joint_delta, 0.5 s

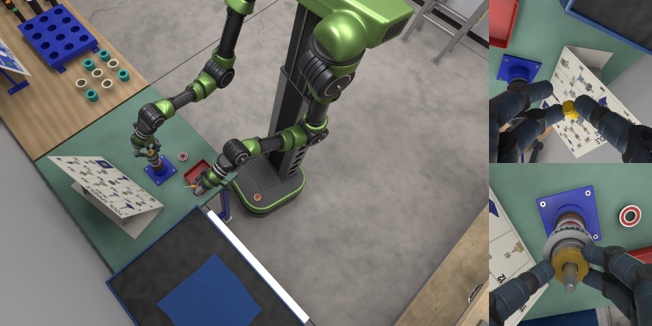R joints -16 17 88 -8 -65 -168, 617 -86 1050, 0 0 -100, -100 -8 0, 21, tips 0 -22 144, 12 17 146, -12 15 146. L joints -4 -14 126 -18 -52 -126, 524 182 1131, 51 -27 -82, 75 61 26, 12, tips 0 12 146, 12 -24 147, -12 -11 147. Torso joints 832. Base. Camera 592 595 2257, -23 -33 -92, -86 51 3

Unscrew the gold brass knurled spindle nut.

R500500503498502503582t500457501i500542501m500542502 L500497503499500501488t500492497i500499500m500512496 B500500500
